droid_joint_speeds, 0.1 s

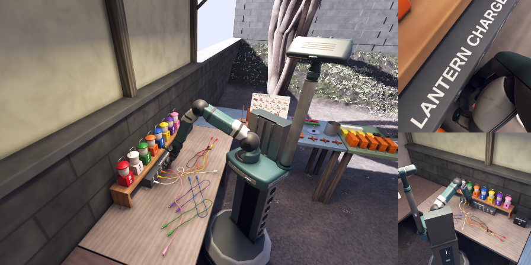R joints 61 58 99 1 89, 371 -484 789, 66 6 -75, -58 -59 -56, 0, tips 18 40 106, 19 52 108, 7 44 67. Torso joints 688. Base. Camera 815 560 1752, -51 -70 -51, -82 58 2

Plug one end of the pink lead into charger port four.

[0.01, -0.10, 0.49, -0.58, -0.01, 0.99, 0.000, -0.041, 0.014, -0.005, 0.047, 0.009, 0.004, 0.000, 0.021, 0.000, 0.000, 0.000, 0.00]
